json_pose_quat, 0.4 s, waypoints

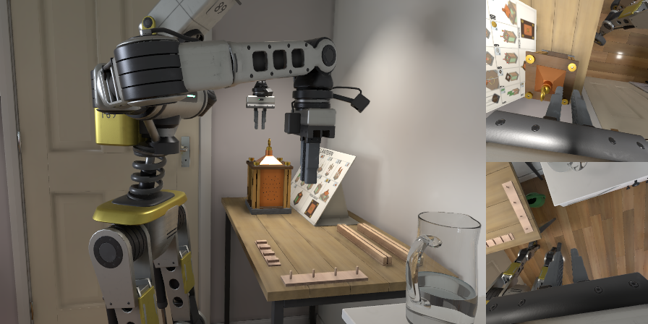R 449 -223 1087, 0 0 -100, 38 -92 0, 16. L 188 529 1143, 0 0 -100, -93 -36 0, 17. Base. Camera 496 -850 1199, -26 95 -14, 96 27 2
{"right": {"position": [0.449, -0.223, 1.087], "rotation": [0.002, -0.981, -0.196, 0.000], "gripper": 0.016}, "left": {"position": [0.188, 0.529, 1.143], "rotation": [0.000, 0.825, -0.565, 0.000], "gripper": 0.017}, "base": [0.000, 0.000, 0.000]}

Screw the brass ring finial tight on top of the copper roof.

{"done": true}
